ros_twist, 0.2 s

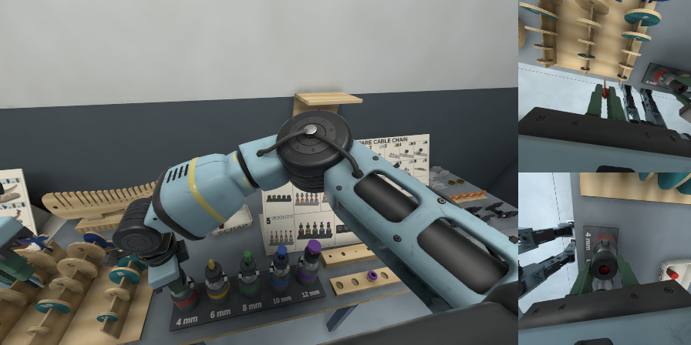R 332 147 147, 1 0 -100, 96 29 1, 41. L 329 387 275, 0 1 -100, -1 -100 -1, 10. Base. Head -10 36. Camera 105 -16 604, 80 -15 -58, -18 -98 0

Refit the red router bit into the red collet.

right_twist: {linear: {x: 0.003, y: 0.000, z: 0.001}, angular: {x: -0.02, y: 0.02, z: -0.01}}
right_gripper: {position: 0.055}
left_twist: {linear: {x: 0.000, y: 0.000, z: 0.000}, angular: {x: 0.00, y: 0.00, z: 0.00}}
left_gripper: {position: 0.000}
cmd_vel: {linear: {x: 0.000, y: 0.000}, angular: {z: 0.00}}
head: {pan: 0.00, tilt: 0.00}
